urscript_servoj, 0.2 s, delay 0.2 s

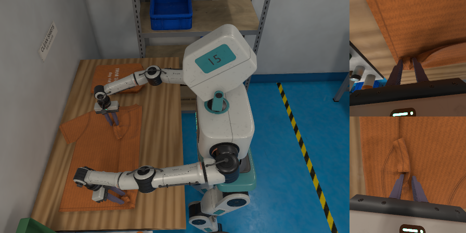R joints 84 19 -105 33 -77 82 -78, 610 -279 788, -10 0 -99, 99 1 -10, 26. L joints 81 6 -111 22 -65 102 -164, 510 193 792, -50 0 -87, 1 -100 0, 33. Torso joints 327. Base. Camera 229 761 2071, 1 -64 -76, -100 1 -2
servoj([1.4633, 0.3355, -1.8316, 0.5704, -1.3487, 1.4248, -1.3587]) # right
rq_move(202) # right
servoj([1.4133, 0.0980, -1.9354, 0.3865, -1.1346, 1.7877, -2.8643]) # left
rq_move(189) # left
set_torso([0.327])
set_base([0.000, 0.000, 0.0000])

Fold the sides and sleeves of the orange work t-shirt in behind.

servoj([1.4474, 0.2782, -1.8231, 0.4519, -1.3493, 1.4063, -1.4159]) # right
rq_move(179) # right
servoj([1.4127, 0.0987, -1.9387, 0.3540, -1.1459, 1.7770, -2.8956]) # left
rq_move(159) # left
